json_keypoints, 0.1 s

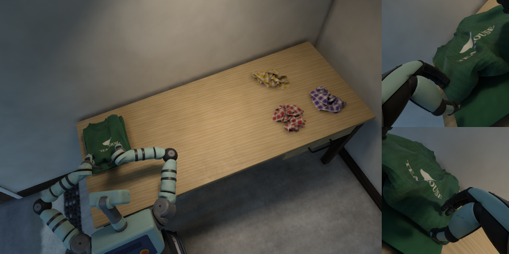R 633 -99 888, 17 0 -99, 98 -4 17, 38, tips 13 14 105, 18 64 105, 4 64 105. L 639 78 888, 17 -1 -98, -98 4 -18, 37, tips 13 -15 104, 18 -65 106, 3 -65 106. Base. Camera -265 -349 2394, 50 -12 -86, -39 -92 -9
{"right": {"points": [612.8, -98.3, 1006.3, 604.5, -97.6, 883.2, 661.5, -99.9, 892.9], "thumb": [12.8, 14.0, 104.7], "index": [17.7, 64.4, 105.0], "middle": [3.7, 64.3, 105.1]}, "left": {"points": [617.8, 79.3, 1006.5, 610.5, 79.3, 883.3, 667.1, 77.3, 893.4], "thumb": [12.8, -14.5, 104.3], "index": [17.8, -64.6, 105.5], "middle": [3.4, -64.6, 105.6]}, "base": [0.0, 0.0, 0.000]}

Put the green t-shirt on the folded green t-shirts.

{"right": {"points": [614.1, -98.4, 1007.6, 605.7, -97.7, 884.4, 662.8, -100.0, 894.2], "thumb": [12.9, 13.9, 104.7], "index": [17.6, 64.6, 105.0], "middle": [3.7, 64.1, 105.6]}, "left": {"points": [619.4, 78.4, 1006.9, 612.2, 78.4, 883.7, 668.5, 76.4, 893.7], "thumb": [13.1, -15.1, 104.3], "index": [17.8, -64.7, 105.5]}, "base": [0.0, 0.1, 0.000]}
